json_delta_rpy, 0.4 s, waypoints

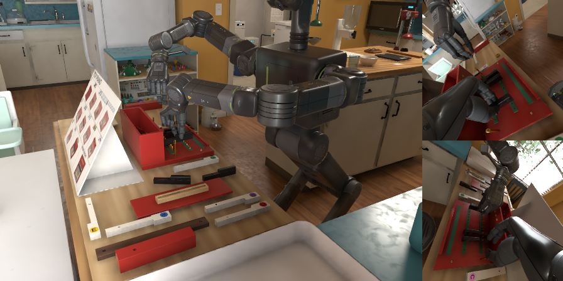R 399 -302 1024, 0 0 -100, 57 82 0, 19, tips 15 30 124, 23 64 126, 6 64 125, -10 40 66, -21 39 60. L 426 -131 949, -8 1 -100, 14 99 0, 7, tips 15 -36 125, 21 -58 126, 4 -58 125, -10 -40 66, -21 -39 59. Base. Camera 940 802 1416, -52 -75 -42, -82 57 1

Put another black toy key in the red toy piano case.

{"right": {"position": {"x": -0.1, "y": 0.2, "z": 0.1}, "thumb": {"thumb_x": -0.1, "thumb_y": -0.2, "thumb_z": 0.0}, "index": {"index_x": 0.0, "index_y": -0.1, "index_z": 0.0}, "ring": {"ring_x": 0.0, "ring_y": 0.1, "ring_z": -0.3}, "little": {"little_x": -0.5, "little_y": -0.1, "little_z": 0.4}}, "left": {"position": {"x": -0.3, "y": 0.5, "z": -8.4}, "rotation": {"roll": 0.1, "pitch": 0.0, "yaw": 0.0}, "grip": 0.00, "thumb": {"thumb_x": 0.5, "thumb_y": -16.4, "thumb_z": -5.6}, "index": {"index_x": -0.1, "index_y": 10.0, "index_z": -3.1}, "middle": {"middle_x": -0.4, "middle_y": 6.6, "middle_z": -2.8}, "ring": {"ring_x": -0.1, "ring_y": -0.4, "ring_z": -0.2}, "little": {"little_x": 0.3, "little_y": 0.1, "little_z": -0.2}}}
